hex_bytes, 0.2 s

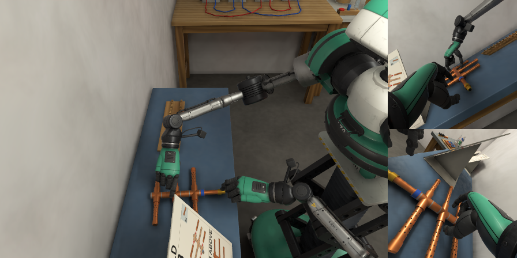R -102 794 549, -14 97 -18, 3 -17 -98, 34, tips 14 15 124, 16 84 124, 7 43 72, -10 40 62, -21 39 58. L 96 772 508, -51 83 24, 83 54 -12, 24, tips 14 -22 124, 15 -78 125, 6 -44 75, -10 -40 66, -21 -39 59. Base. Camera 837, -2 69 72, 100 3 0

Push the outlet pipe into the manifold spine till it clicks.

8476CF68D800800800A998008008007F97C380E8008008008007FF8128027F980D6718446BA81380681DAF3800800800800800800800800800800800800800800800800800800
